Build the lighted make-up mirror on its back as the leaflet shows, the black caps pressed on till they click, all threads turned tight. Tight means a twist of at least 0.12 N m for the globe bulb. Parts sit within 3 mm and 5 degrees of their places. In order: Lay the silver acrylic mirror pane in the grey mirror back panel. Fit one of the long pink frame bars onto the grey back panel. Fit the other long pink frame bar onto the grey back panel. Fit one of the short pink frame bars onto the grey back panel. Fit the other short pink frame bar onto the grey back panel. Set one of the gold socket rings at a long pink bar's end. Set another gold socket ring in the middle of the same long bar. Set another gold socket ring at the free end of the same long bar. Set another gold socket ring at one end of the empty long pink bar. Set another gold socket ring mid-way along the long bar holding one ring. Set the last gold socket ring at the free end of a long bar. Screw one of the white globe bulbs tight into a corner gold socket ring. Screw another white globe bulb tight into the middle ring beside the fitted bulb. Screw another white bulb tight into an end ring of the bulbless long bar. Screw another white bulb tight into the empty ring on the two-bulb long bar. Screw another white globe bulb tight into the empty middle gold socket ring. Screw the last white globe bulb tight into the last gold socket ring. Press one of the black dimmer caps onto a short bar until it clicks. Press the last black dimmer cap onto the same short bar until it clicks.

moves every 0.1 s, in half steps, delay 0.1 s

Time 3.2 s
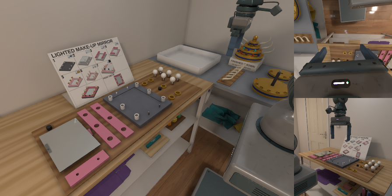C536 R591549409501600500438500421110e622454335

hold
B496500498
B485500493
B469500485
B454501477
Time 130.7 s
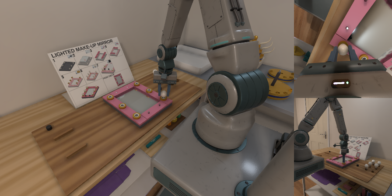C536 R524612419500600500404501529034e537471388

R498500502500614502500
R498500502500616500500
R498500502500616502500
R500500502500616502500
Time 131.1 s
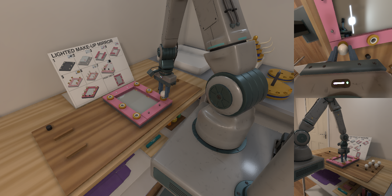C536 R524612419500600500455500589034e530472385

R500500502500614500500
R500500502500614500500
R500500502500614500500
R500502500500616500500
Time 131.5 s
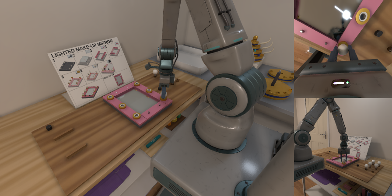C536 R524612419500600500524500597034e525473383

R500502500500616500500e464510486
R500502500500614500500
R500502500498614500500
R500502500498614500500
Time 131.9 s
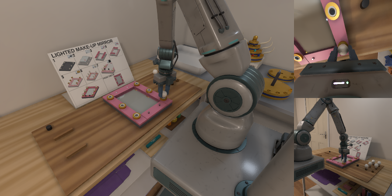C536 R524612419500600500587500550034e518474379

R500502500500616500500
R500502500500592500500
R500502500500548500500
hold
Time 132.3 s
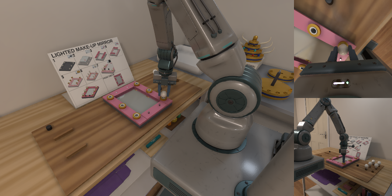C536 R524612419500600500598500480034e508478375

hold
R500500500500496500519
R500500500500484500500
R500500500500448500500
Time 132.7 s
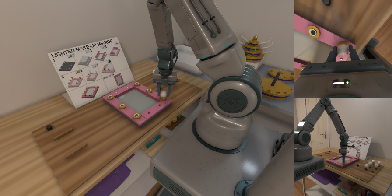C536 R524612419500600500599500484053e509478375

R500500500500410500500
R500500500500390500500e548482522
R500500500500384500500
R500500500500384500500
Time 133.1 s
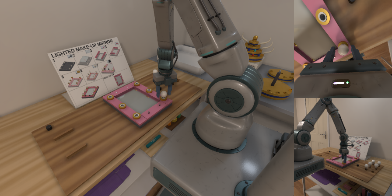C536 R524612419500600500586500551053e517475379

R500500500500384500500
R500500500500386500500
R500498500500386500500
R500498500500386500500
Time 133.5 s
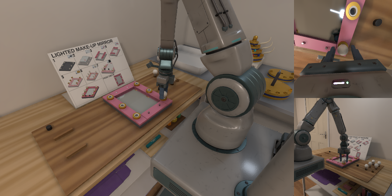C536 R524612419500600500532500595053e522473382

R500500500500384500500
R500500500500384500500
R500500500500386500500
R500500500500386500500
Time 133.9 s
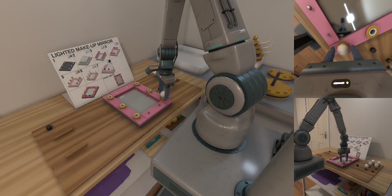C536 R524612419500600500445500583053e531472385

R500500500500386500500
R500500500500386500500
R500500500500386500500
R500500500500386500500e536500516
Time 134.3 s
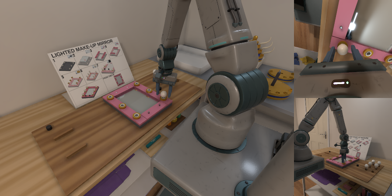C536 R524612419500600500402500518053e537472388

R500500500500386500500
R500500500502386500500
R500500500502386500500
R500500498500386500500
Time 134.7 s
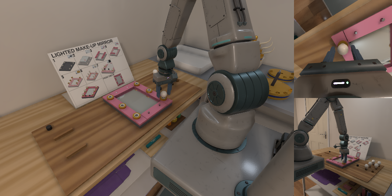C536 R524612419500600500419500441053e544472391

R502500500500384498500
R502500500500384500500
R500500500500386500500
R500500500500386500500e543510519
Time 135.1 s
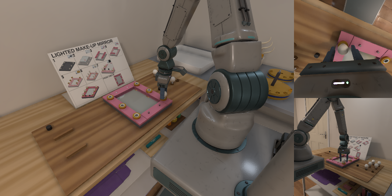C536 R524612419500600500487500401053e551473394

R500500500500386500500
R500500500500386500500
R500500500500386500500
R500500500502386500500
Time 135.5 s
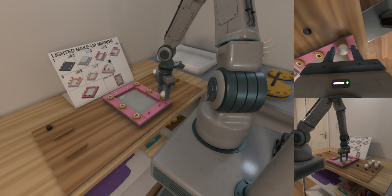C536 R524612419500600500563500422053e560476398

R500500500500386500500
R502500498500384500500
R502500500500392500500e547522518
R500500500500430500500
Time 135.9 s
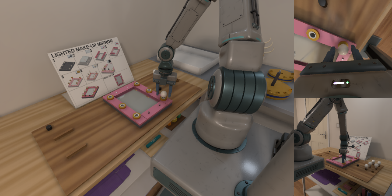C536 R524612419500600500598500482053e566478400

R498500500500472500500
hold
R500500498
hold
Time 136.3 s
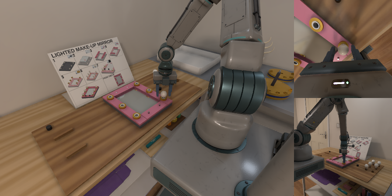C536 R524612419500600500600500503053e570480402

hold
R500500500500504500476
R500500500500514500500
R500500500500552500500
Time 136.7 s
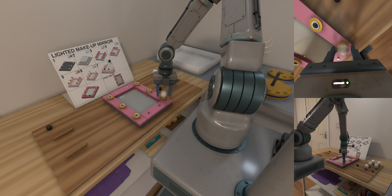C536 R524612419500600500600500499034e570480402

R500500500500592500500
R500500500500614500500
R500500500500618500494
R500500500500618500500
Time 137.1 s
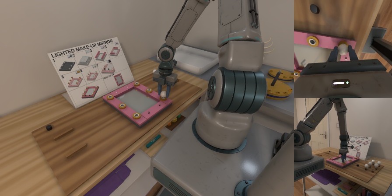C536 R524612419500600500582500442033e564477399

R500500500500618500500
R500500500500618500500
R500500500500618500500
R500500500500618500500
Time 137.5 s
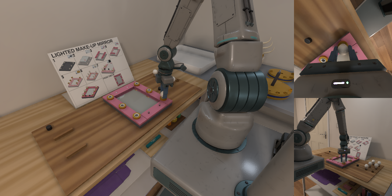C536 R524612419500600500512500401033e555474396

R500500500500618500500
R500498500500616500500e470494486
R500498500500616500500
R500498500500618500500
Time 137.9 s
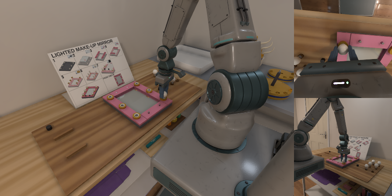C536 R524612419500600500428500431033e546472392

R500498500500618500500
R500498500500618502500
R500498500500618502500
R498498500498618502500
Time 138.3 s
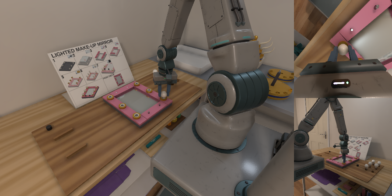C536 R524612419500600500400500507033e538472389

R498498500498616502500
R498498500500616502500
R498498500500618500500
R498498500500618500500
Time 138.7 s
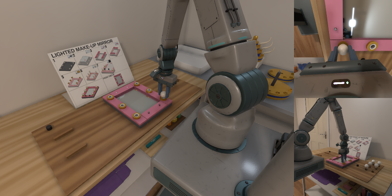C536 R524612419501600500437501578033e532472386

R498498500500618502500
R498498500500618502500
R498498502500616500500e472504486
R500498502500616500500
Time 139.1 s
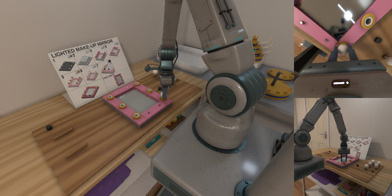C536 R524613419500600500505500600033e527473384

R498498502500618500500
R498498502500618500500
R498498500500618500500
R498498502500618502500
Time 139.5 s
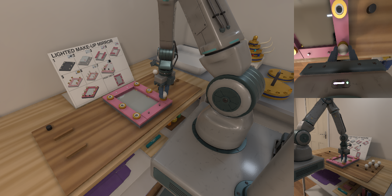C536 R524613419500600500583500556034e517475380

R500498500500614500500
R502498498500594500504
R499500496500568500500
R499500496498546500500
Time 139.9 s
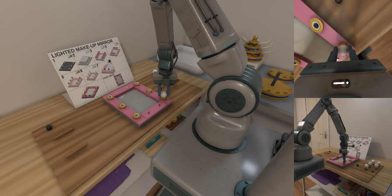C536 R524612420500600501600500499034e512477377

R499500496498532500500
hold
R500502498500506500500
R500502498500502500504
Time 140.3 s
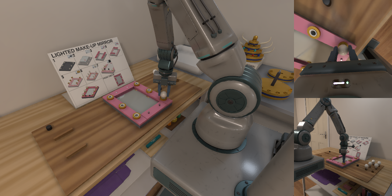C536 R524612420500600501598500481033e509478376

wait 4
R499502496498500500515
hold
R500500498
hold
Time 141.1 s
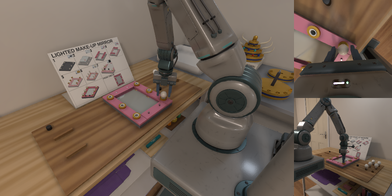C536 R524612419500600500598500481048e509478376

R500490500
R500474500e490492474
R500462500e483492461
R500462500e481494459
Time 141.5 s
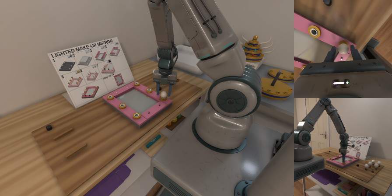C536 R524609419500600500598500481048e507477372

R500474500e485496471
R500486500
hold
hold
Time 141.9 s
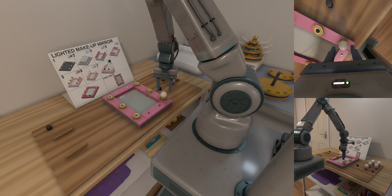C536 R524604419500600500598500481048e506476368

hold
R505484511500476500500
R510470524500448500500
R519472547502422500500
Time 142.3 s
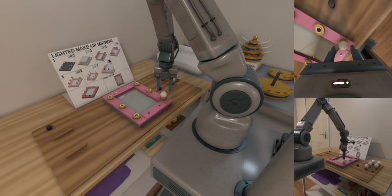C536 R525601421500600500600500497048e508474368

R525488564502406500500
R530498577500400500500
R531500581500398500500
R531500581500398500500
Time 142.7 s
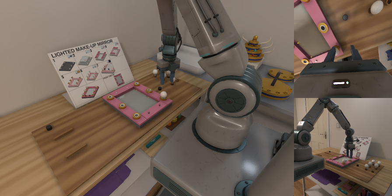C536 R530600434500600500585500553048e514474376

R531500581502398500500
R533500581502400500500
R530498579502400500500
R530498579502398500500
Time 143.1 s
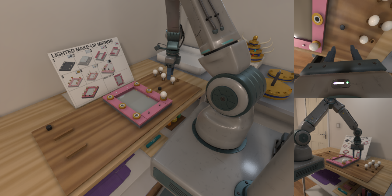C536 R536600450500600500530500595048e522477388

R530502577500398500500
R528512570500400500500
R523524556500406500500
R513534538502424500500
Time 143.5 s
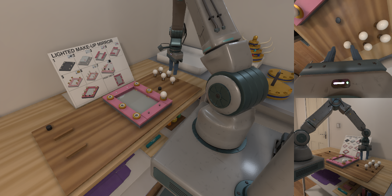C536 R542602466500600499453501588048e534484402

R507540523502446500500
R502532510502470500500
R503518503500486500500
R500508500500494500500
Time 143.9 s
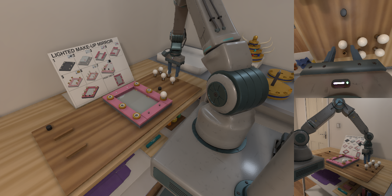C536 R543608469500600500432500573048e537488406

hold
hold
hold
hold
hold
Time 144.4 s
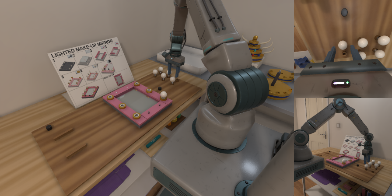C536 R543609469500600500431500572048e537488407

hold
R502524500500500502500
R504546499
R504550499
R502534500
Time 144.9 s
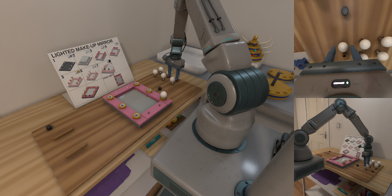C536 R544615469500600500431500572048e537490409

R500516500
hold
hold
R500500500500500500483
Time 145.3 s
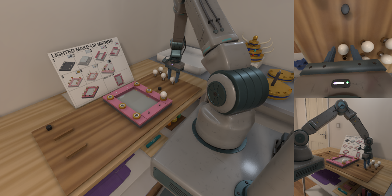C536 R544618469500600500431500572048e537493411

hold
hold
R500500500
hold
R500500500500500500497
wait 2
R500476500500488500500
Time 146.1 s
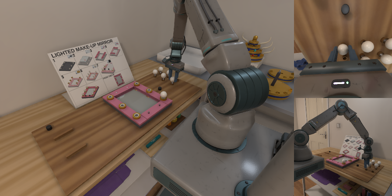C536 R544618469500600500431500572034e537493411

R500452500500476500500
R500442498502458500500
R497450497500442500500
R495458495500434498500
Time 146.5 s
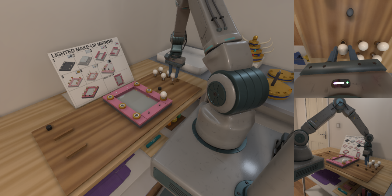C536 R544608469500600500414500551034e540487407

R492464494500434498500
R487472489500434500500
R485478487500434500500
R485482487500434500500
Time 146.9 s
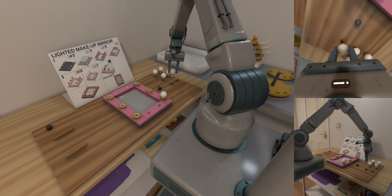C536 R542602467500600500400500506034e544482403

R480486486500434500500
R478492482500434500500
R477498481500434500500
R475500479500436500500
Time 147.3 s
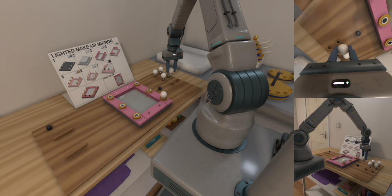C536 R537600464500600500408500460034e547480401

R475500479500436500500
R475500479500434500500
R475498479500434500500
R475500479500434500500
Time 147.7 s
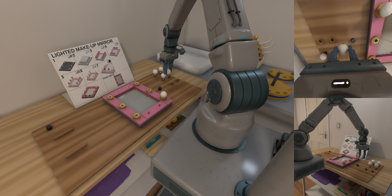C536 R532600459500600500435500424034e549478400

R475500479500434500500
R475500479502434500500
R474500477500434500500
R474500477500434500500
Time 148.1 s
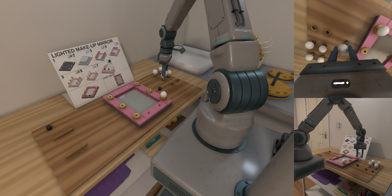C536 R527600455500600500477500403034e550477399

R475500479500434500500
R475500479500436500500
R475498479500436500500
R475500479500434500500
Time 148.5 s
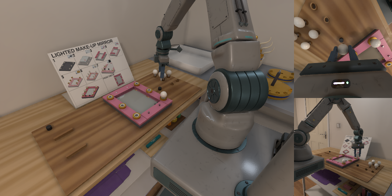C536 R522600451500600500517500401034e551477399

R475500479500434500500
R474500477500434500500
R475500479500434500500
R475500479500434500500
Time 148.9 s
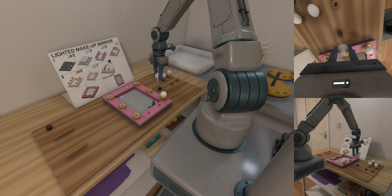C536 R517600447500600500560500420034e553477399

R475500479500434500500
R474500477500434500500
R475500479500434500500e514506507
R475500481500436500500
